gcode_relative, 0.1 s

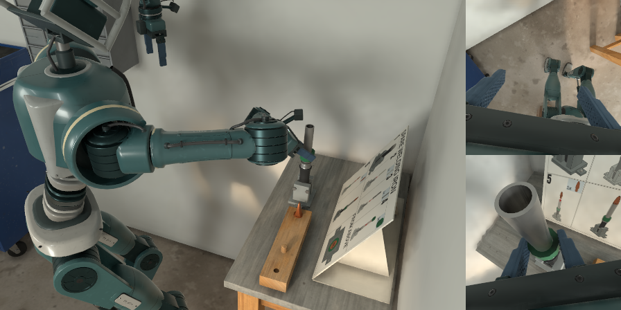R 617 -150 174, 74 -17 -65, -22 -97 -1, 42. L 320 266 396, 0 0 -100, 0 -100 0, 110. Base. Camera -70 -976 894, 38 73 -57, 88 -48 -1

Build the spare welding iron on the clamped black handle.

T1 G91 G1 X-1.5 Y0.5 Z-3.5 A0.0 B0.0 C0.0 S31.8
